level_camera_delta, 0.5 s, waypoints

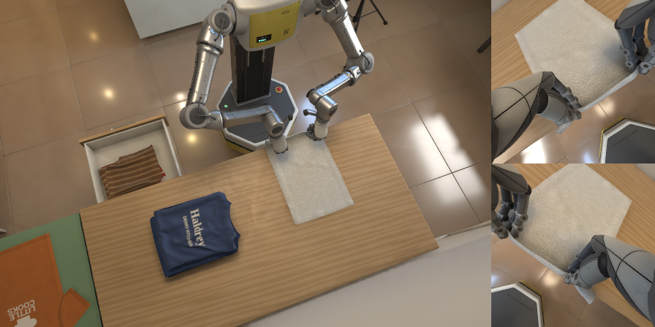R 167 1628 678, -7 89 44, 39 43 -82, 0, tips 17 39 136, 23 55 136, 7 55 136, -12 51 132. L 320 1629 734, -23 89 39, -22 -44 87, 0, tips 17 -41 135, 26 -57 136, 6 -57 136, -11 -49 130. Base. Camera 2459, 0 94 33, 100 0 0

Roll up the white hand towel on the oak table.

R502499493536500513500t503527490i499486494m500493496r500500500 L502500493535500512500t503474490i496514494m500507497r500500500 B500500500
